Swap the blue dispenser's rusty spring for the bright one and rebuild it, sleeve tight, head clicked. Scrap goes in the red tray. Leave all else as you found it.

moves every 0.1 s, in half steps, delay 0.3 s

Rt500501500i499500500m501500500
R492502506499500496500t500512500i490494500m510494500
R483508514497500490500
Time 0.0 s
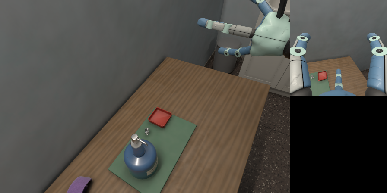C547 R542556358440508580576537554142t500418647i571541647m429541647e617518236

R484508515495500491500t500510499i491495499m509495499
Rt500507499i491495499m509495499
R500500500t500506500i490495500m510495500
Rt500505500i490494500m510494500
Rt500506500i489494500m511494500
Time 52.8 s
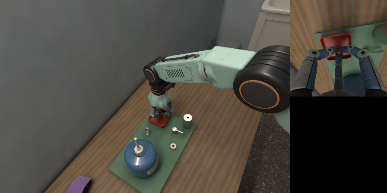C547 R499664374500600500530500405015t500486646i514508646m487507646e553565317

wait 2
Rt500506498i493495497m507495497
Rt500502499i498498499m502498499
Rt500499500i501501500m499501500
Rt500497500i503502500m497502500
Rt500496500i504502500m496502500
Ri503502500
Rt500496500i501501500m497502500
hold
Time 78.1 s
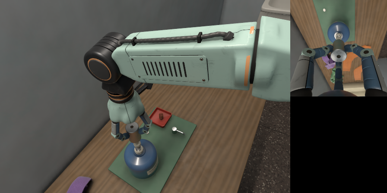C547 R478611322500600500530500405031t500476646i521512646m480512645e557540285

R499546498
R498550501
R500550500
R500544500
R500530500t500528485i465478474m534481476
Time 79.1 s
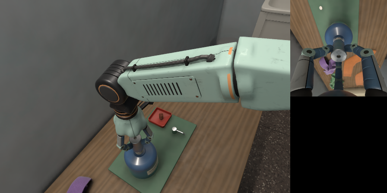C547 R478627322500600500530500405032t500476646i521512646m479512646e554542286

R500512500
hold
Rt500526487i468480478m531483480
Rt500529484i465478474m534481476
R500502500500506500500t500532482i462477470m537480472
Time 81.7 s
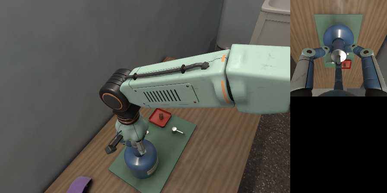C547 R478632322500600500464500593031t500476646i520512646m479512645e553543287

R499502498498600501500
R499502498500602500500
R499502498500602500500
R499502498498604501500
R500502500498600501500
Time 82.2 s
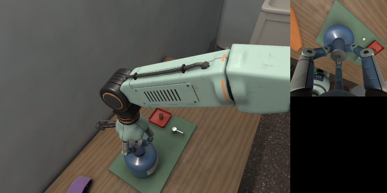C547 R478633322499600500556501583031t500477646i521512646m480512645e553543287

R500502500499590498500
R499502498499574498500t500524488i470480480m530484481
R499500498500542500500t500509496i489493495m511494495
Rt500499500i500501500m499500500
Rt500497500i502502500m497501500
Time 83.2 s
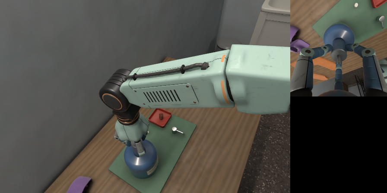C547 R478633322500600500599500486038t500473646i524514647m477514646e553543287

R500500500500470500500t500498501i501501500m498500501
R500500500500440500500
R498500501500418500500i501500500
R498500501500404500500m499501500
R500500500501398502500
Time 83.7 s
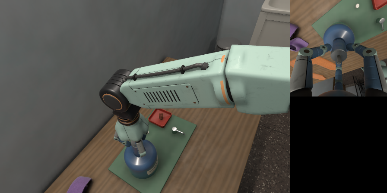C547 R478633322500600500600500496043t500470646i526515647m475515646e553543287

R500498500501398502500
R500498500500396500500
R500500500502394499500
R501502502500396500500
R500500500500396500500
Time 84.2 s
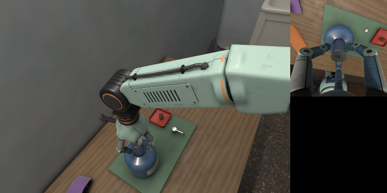C547 R478633322499600500567501574046t500469647i527515647m473516647e553543287

R500500500501396502500
R500500500501398502500
R500500500500394500500
R500500500502394499500
R500500500502398499500
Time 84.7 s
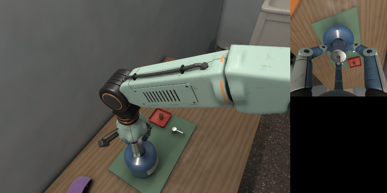C547 R478633322500600500475500597046t500469647i527515647m473516647e553543287

R500500500500396500500
R500500500500398500500
R500500500500398500500
R500500500500396500500
R500500500501398502500
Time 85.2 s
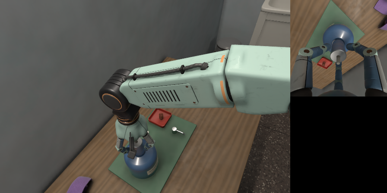C547 R478633322500600500406500533046t500469647i527515647m473516647e553543287

R500500500503410500500
R500500500502426499500
R500500500500456500500
hold
hold
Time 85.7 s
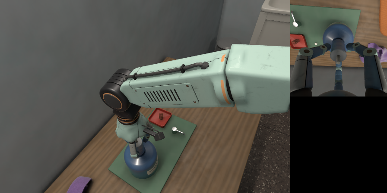C547 R478633322500600500418500443046t500469647i527515647m473516647e553543287

Rt500506500i495498500m504497500
hold
Rt500506500i495497500m504498500
Rt500500499i496497500m505498500
Rt500500499i500499500m505498500
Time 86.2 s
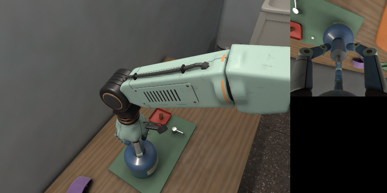C547 R478633322500600500430499429044t500470647i526515647m473515647e553543287

Rt500503499i498498499m501499499
Rt500517494i483490491m516491492
Rt500526488i471483482m527485483
Rt500526487i470483481m528484482
Rt500525488i471482482
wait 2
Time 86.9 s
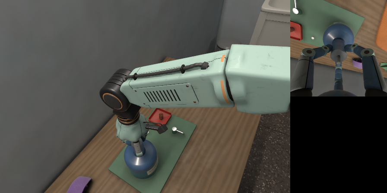C547 R478633322500600500430500429033t500475646i521513646m479512646e553543287

R500500500500530500500
R500500500500562500500
R499500498500584500500
R499500498498598501500t500526487i469482480m528482481
R500500500498604501500t500529485i466481477m532480478
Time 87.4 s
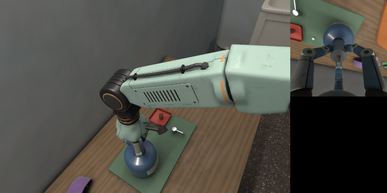C547 R478633322500600500423500436032t500476646i521512646m479513646e553543287

R500500500499604498500t500532482i463479472m535479474
R499500498499602498500t500533481i462478470m536478472
R499500498498604501500
R499500498498604501500
R499500498500602500500
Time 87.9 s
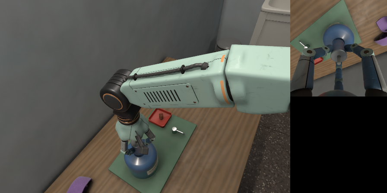C547 R478633322500600500402500519032t500476646i521512646m480513645e553543287

R497500500500604500500
R498500501500602500500
R498500501500606500500
R497500500500604500500
R500498500498604501500
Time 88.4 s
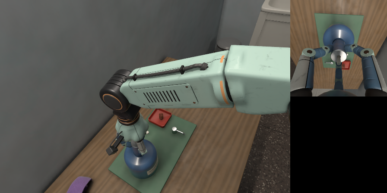C547 R478633322500600500460500592032t500476646i521512646m480512645e553543287

R500498500498604501500
R498500501500604500500
R498500501500604500500
R500498500500606500500
R500498500500602500500t500532481m535477472
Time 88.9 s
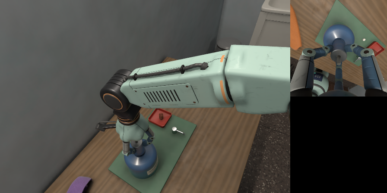C547 R478633322500600499555501584032t500476646i521512646m480513645e553543287

R500500500500592500500
R500498500500574500500t500525487i469483480m528481481
R500498500500542500500t500509496i488493495m511493495
R500498500500516500500t500499500i501500500m500501500
Rt500497500i503501500m498502500
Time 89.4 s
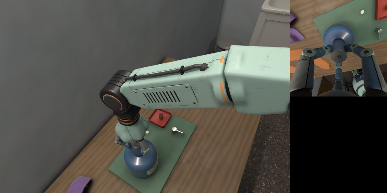C547 R478633322500600500600500505032t500476646i521512646m480512645e553543287

Rt500496500i503502500m496502500
hold
hold
Rt500498500i502501500
R500502500500494500500m499500500
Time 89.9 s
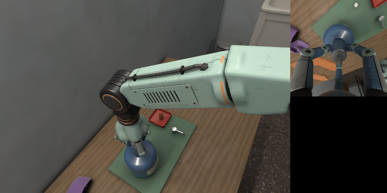C547 R478633322500600500599500486039t500473646i524514646m477515646e553543287

R500502500500468500500m498500500
R500500500500440500500
R500500500500418500500
R500500500500402500500
R500500500500398500500
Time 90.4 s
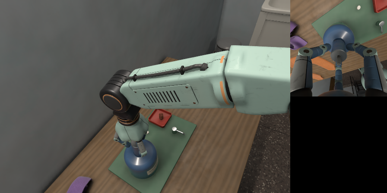C547 R478633322500600500600500502044t500470646i526515646m474515646e553543287

R500500500500396500500
R500500500500398500500
R501500502501396502500
R501500502501396502500
R500500500500398500500
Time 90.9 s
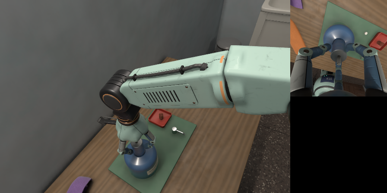C547 R478633322500600500559500581045t500470646i527515646m473515646e553543287

R498500501502396499500
R498500501502396499500
R500500500500398500500
R500500500500394500500
R500500500500396500500
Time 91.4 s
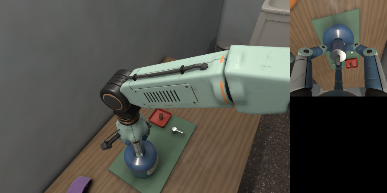C547 R478633322500600500466500594045t500470646i527515646m473515646e553543287

R500500500500396500500
R500500500500398500500
R500500500501398502500
R500500500501396502500
R501500502502398499500
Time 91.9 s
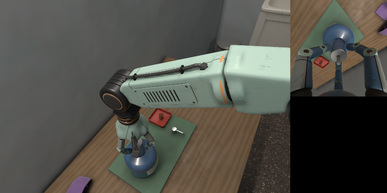C547 R478633322500600499403500523045t500470646i527515646m473515646e553544287

R501500502502410499500
R500500500500426500500
R500500500500458500500
R500500500
R500500500500498500500
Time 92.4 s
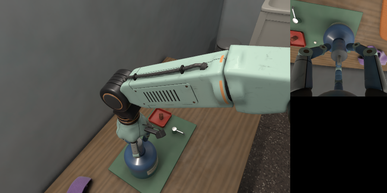C547 R478633323500600500421500438045t500470646i527515646m473515646e553543287

Rt500504500i496498500m503498500
R500500500
Rt500504500i496498500
Rt500504500i496498500m503499501
Rt500504500i500501500m503499501
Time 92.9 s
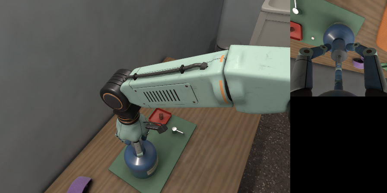C547 R478633322500600499430499429042t500472646i525514646m474514646e553544287

Rt500499500m504498500
Rt500499500i501500500m505497500
Rt500507497i490494496m508495496
Rt500518493i477487489m521488489
Rt500522490i473485485m525485484
Rt500524488i471483482m528484481
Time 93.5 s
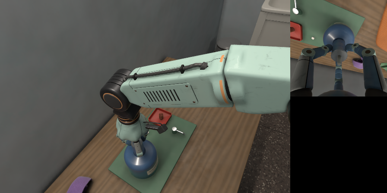C547 R478633323500600499430499429037t500474647i524514647m478513647e553544287

hold
Rt500523489m528484482
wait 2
R500498500500528500500
R500498500500560500500
R500498500500580500500
R500498500500592500500t500524487i469483480m529483480
R499498498500598500500t500527485i466481476m532481476
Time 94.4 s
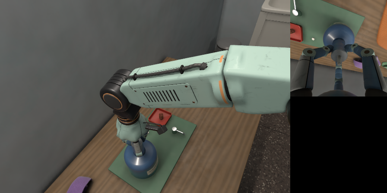C547 R478633323500600499424500435031t500477646i522513646m480512646e553544287

R499498498500600500500t500530483i463479473m535479473
R500498500498600501500t500531482i461479471m537478471
R498498501498598501500t500531481
R498498501500598500500
R497498500500598500500
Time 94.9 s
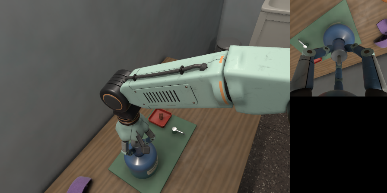C547 R479634322500600500401500514031t500477646i522512646m480512646e553544287

R498498501500600500500
R498498501500600500500
R498498501500598500500
R498498501500596500500
R498498501500600500500
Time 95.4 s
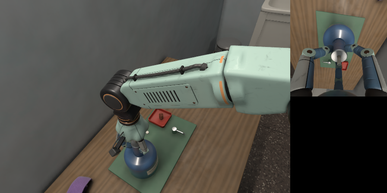C547 R479634322500600499452501588031t500477646i521512646m480511646e553544287

R500498503500598500500
R500498503500588500500
R500498503500574500500
R500498503501552502500
R500498503501538502500
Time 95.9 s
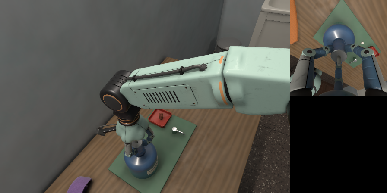C547 R478634322500600499541500591031t500477646i521513646m480511646e553544287

R500498503500536500500
R500498503500538500500
R501498504500536500500
R503498503500532500500i460481471m535478472
R503498503500520500500
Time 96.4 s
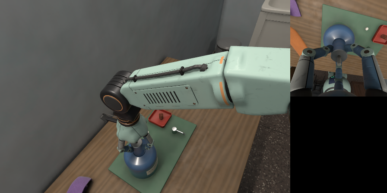C547 R478634322500600500580500560031t500477646i522512646m481512646e553543287

Ri459483470m533477473
hold
hold
Rt500517492i476490488m518486489
Rt500499500i499500500m501500500
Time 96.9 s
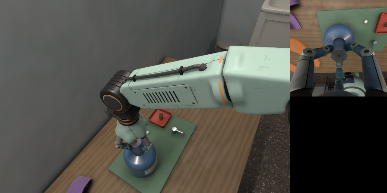C547 R478634322499600500591501541031t500477646i523510646m482513645e553543287

Rt500498500i501501500m498501500
Rt500497500i503502500m497502500
Rt500495500i504504500m493504500
Rt500494500i504505500m492503501
Ri501504500
Rt500498500m496500500
hold
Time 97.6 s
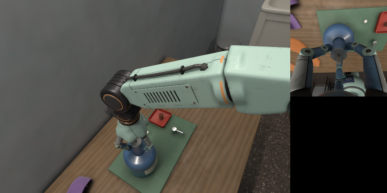C547 R478634323500600500591500541040t500472646i527512646m479515646e553543287

hold
R500484500500494500500
R500464500500486500500
R502446499500478500500
R503436500500474500500
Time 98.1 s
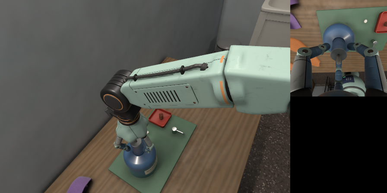C547 R478633323500600500591500541049t500467646i529516647m472516646e553543287

R505442506500476500500
R511458514499478498500
R528478529499480498500t500505499i493496498m506496499
R545490546500478500500t500503500i497499500m502499500
R560502559500472500500t500508498i489494497m510494497
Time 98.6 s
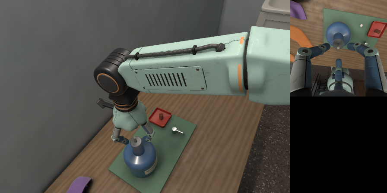C547 R479619323499600500581501559049t500467646i528516647m472516646e556540286

R568512566502468499500t500501501i500500501m500500501
R565522566502468499500t500504499i494496498m506496498
R560532562500466500500t500497501i503501501m497502501
R555542556500466500500t500499501m498501501
R550550550502466499500t500498501i502501502
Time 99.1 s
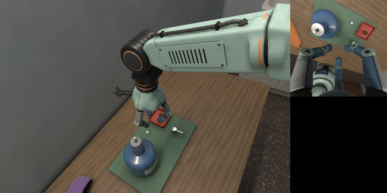C547 R494619337500600500563500577035t500473646i522513645m478513645e563536289

R541560541502466499500t500503499i496498499m504498499
R533568535502466499500t500501500i501501500m499500500
R527576527500466500500t500504499i496498499m504498499
R523584522500466500500t500500501i502501501m499501501
R515590516503466500500m499501501
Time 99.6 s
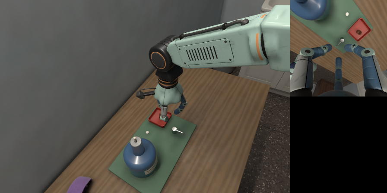C547 R508633351500600499535501594035t500473646i521512646m478513646e567536296

R510590510503468500500
R505572503500476500500t500499500
R503552503500484500500
R501526502501492502500
hold
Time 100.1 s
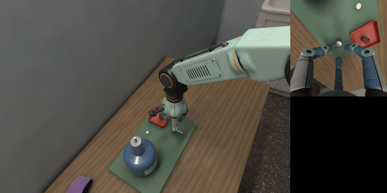C547 R512656355500600500505500600036t500474647i522513646m477513646e563543303

hold
hold
R498518501t500501500i499500500
R497534500t500504498i495497498m505497498
R497536500t500501500i499500500m500499500
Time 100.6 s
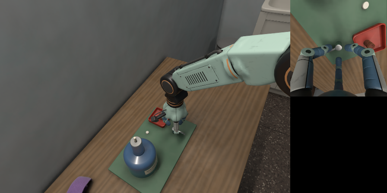C547 R513660356499600500499500600037t500473647i522513646m477513646e561546305

R500530500t500504499i495497498m505497498
R500518500t500507498i491495497m509495497
Rt500499501i502501501m499501501
R500500500
Rt500501501i500500502m500500502
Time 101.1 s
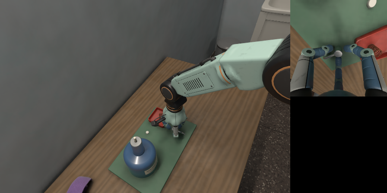C547 R512668356500600500499500600029t500477646i519511645m481511645e559550307

Rt500504500i498499501
Rt500505500i496498500
Rt500504500i496498500m504498500
Rt500504500i496497500m504498500
Rt500505500i496497500m504498500
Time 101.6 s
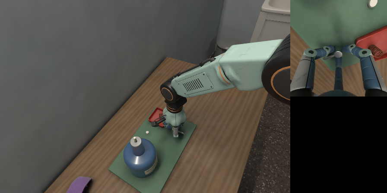C547 R512668356499600500500500600024t500480646i517510647m483510646e558550307

Rt500505498i493496497m507496497
Rt500517490i478488485m522487485
Rt500528482i466481471m534480471
Rt500530479i464479466m536479466
Rt500529480i465479468m536479467
hold
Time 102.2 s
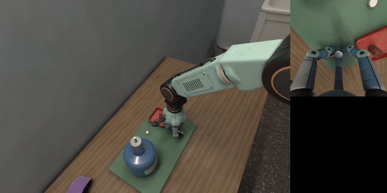C547 R512668356499600500500500600016t500484646i514508646m486508646e558550307

hold
R500478500t500528481
R500454500
R497428497
R494408492
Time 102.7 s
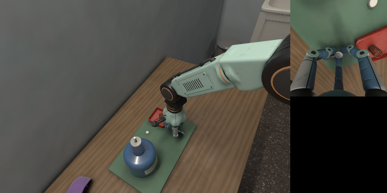C547 R512668356499600500500500600014t500485645i513507645m487508646e558550307

R486398486499498498500
R479398481
R469404471
R460408460500500500500
R451422452
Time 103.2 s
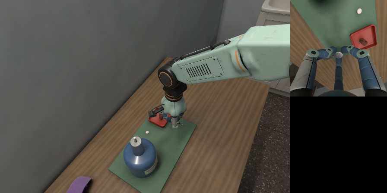C547 R511648354499600500499500600014t500485645i513507645m487508646e564541301

R442430444i464481468
R436446439
R429460434500498500500
R427474431
R431484433
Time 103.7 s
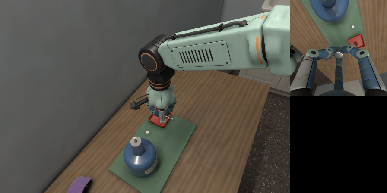C547 R499625343500600500499500600014t500485645i513508645m487508646e565536292

R445490447
R462496462
R481498479
R493500495
R498500501498500501500
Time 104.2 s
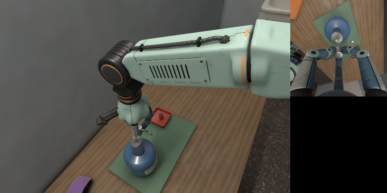C547 R480618326500600501498499600014t500485645i513508645m486508646e557540287

hold
R500502500
R500508497
R500514497
R499514498
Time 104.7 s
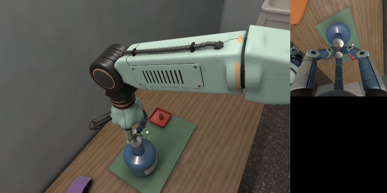C547 R478618323500600500498500600014t500485645i513508645m486508646e556541287

R500514500
R500514500
R500516500
R500520500
R500522500
